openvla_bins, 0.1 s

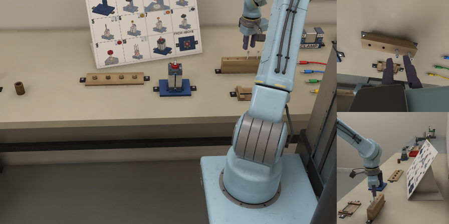R 281 -239 1478, -1 75 66, 89 -30 35, 21. Camera 901, 1 -75 -66

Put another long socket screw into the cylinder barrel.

128 129 129 128 128 128 75
